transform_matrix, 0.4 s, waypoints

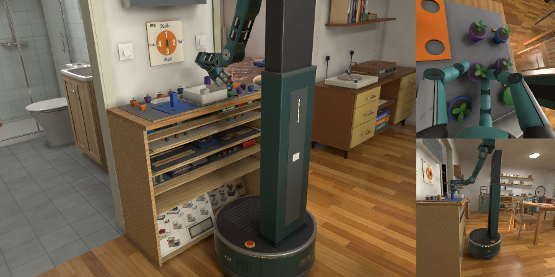R 439 -188 869, -42 -55 -72, -83 56 5, 25, tips 0 -43 153, 7 4 150, -9 5 151. Base. Camera -976 1150 1307, 72 -59 -37, -65 -76 -4
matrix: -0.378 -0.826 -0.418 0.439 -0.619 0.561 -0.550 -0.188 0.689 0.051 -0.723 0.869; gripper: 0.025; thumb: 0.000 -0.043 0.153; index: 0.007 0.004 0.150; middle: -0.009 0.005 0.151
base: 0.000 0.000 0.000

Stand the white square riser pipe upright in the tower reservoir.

matrix: -0.376 -0.826 -0.419 0.439 -0.617 0.561 -0.552 -0.188 0.692 0.051 -0.721 0.864; gripper: 0.011; thumb: 0.000 -0.034 0.151; index: 0.005 0.002 0.148; middle: -0.005 0.003 0.149
